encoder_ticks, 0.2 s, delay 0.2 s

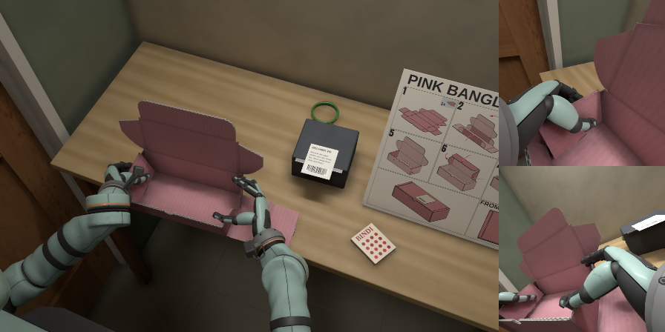R joints 17 31 -19 101 102 -27 21, 511 -94 847, 9 98 -19, 99 -7 13, 74, tips 14 -1 104, 17 84 106, 4 87 105. L joints 23 3 -29 110 -2 -114 158, 515 125 813, 69 -22 -69, -22 -97 9, 23, tips 14 -20 105, 18 -57 106, 4 -54 106. Torso joints 202. Base. Camera 70 -379 1743, 49 26 -83, 40 -92 -5
2246,2398,1828,3195,3205,1744,2284,74,14,-1,104,17,84,106,4,87,105,2306,2087,1719,3304,2030,757,3844,23,14,-20,105,18,-57,106,4,-54,106,202,0,0,2048

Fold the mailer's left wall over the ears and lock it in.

2243,2390,1831,3188,3215,1738,2268,66,12,0,104,17,78,105,3,82,105,2306,2086,1720,3305,2030,755,3843,21,13,-22,105,18,-57,106,4,-52,105,201,0,0,2048
